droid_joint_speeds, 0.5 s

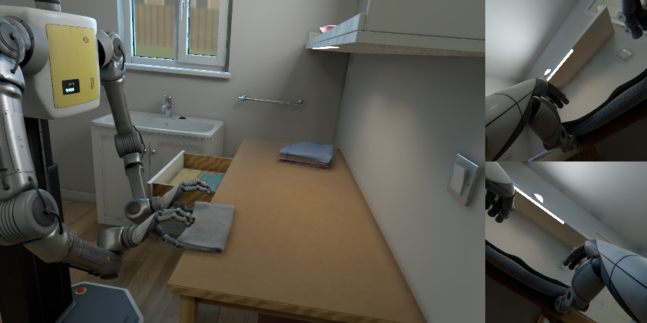R joints 22 26 -91 68 -88 -96 137, 491 -94 835, 97 4 -23, 23 1 97, 68, tips 12 8 134, 25 93 135, 7 93 135, -12 93 132. L joints 4 15 -60 67 -105 -87 128, 490 111 834, 92 27 -28, -26 -8 -96, 69, tips 12 -8 134, 25 -93 135, 6 -93 135, -12 -94 131. Torso joints 834. Base. Camera 735 -912 1363, -11 94 -33, 99 14 8

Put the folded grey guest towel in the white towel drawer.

[0.01, 0.04, 0.01, 0.10, 0.00, 0.02, -0.06, 0.34, 0.000, 0.000, 0.000, 0.000, 0.000, 0.000, 0.000, 0.000, 0.000, 0.000, 0.000, 0.000, -0.01, 0.03, 0.00, 0.10, 0.01, 0.03, -0.07, 0.34, 0.000, 0.000, 0.000, 0.000, 0.000, 0.000, 0.000, 0.000, 0.000, 0.000, 0.000, 0.000, 0.000, 0.000, 0.000, 0.000]
